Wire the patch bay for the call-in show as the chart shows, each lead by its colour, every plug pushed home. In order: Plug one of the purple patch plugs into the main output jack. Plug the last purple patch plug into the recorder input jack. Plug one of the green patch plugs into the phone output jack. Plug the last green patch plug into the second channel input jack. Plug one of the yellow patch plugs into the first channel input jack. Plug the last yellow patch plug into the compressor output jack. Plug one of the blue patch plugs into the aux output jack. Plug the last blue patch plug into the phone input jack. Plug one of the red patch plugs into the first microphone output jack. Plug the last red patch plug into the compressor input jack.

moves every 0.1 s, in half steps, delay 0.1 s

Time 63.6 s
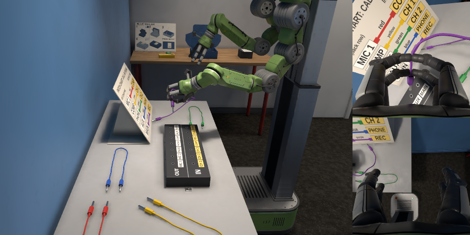C525 R531606670451587493493505600126t518426647i518574647m482574647r482426647e630587685 L498627568427557538567548557000t518506630i518495630m482491630r482508630e612606577

L492504469549478510500
L492504469549480510500m500516491
L492508469549482510500
L495514470549484508500
L496516474544488507500
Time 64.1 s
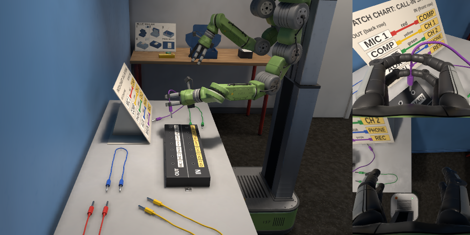C525 R531606670451587493493505600126t518426647i518574647m482574647r482426647e630587685 L495628560416531544551520584000t518506630i518495630m482491630r482508630e613608575

L498516480533492506500t500493495i500513491m500514492r500487492
L498512488523496506500t500494496i500511493m500512493r500488493
L501506496t500497498i500507496m500508496r500493496
L503502501503498501500
Lt500496498r500492496
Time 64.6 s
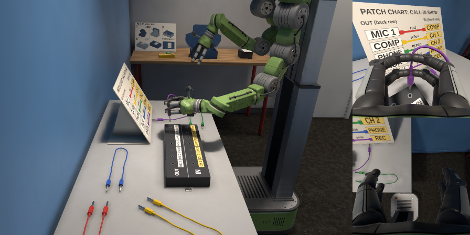C525 R531606670451587493493505600126t518426647i518574647m482574647r482426647e630587685 L494631556412518545546502589000t518506630i518495630m482491630r482509630e611609572

hold
hold
hold
L502498499
hold
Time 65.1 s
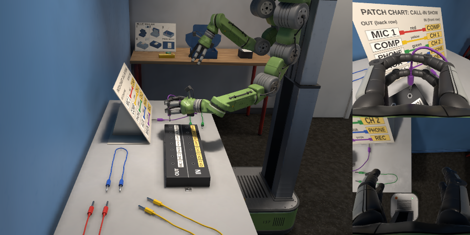C525 R531606670451587493493505600126t518426647i518574647m482574647r482426647e630587685 L494631556412518544545502589000t518506630i518495631m482491631r482509631e612609573

L503496501
hold
hold
hold
hold
L502514499
